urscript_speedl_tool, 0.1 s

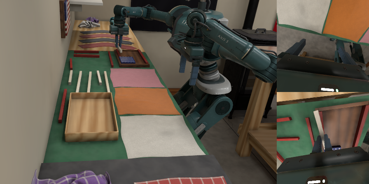R -89 461 1625, 0 100 1, 95 0 30, 11. L 211 362 936, 0 100 0, -17 0 99, 110. Base. Camera 535, 3 43 90, 100 -8 0

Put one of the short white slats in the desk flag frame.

speedl(in_tool([-0.006, 0.032, 0.054, 0.01, 0.08, 0.31]), a=5) # right
rq_move(236) # right
speedl(in_tool([0.000, 0.000, 0.000, 0.00, 0.00, 0.00]), a=5) # left
rq_move(0) # left
set_base([0.000, 0.000, 0.00])
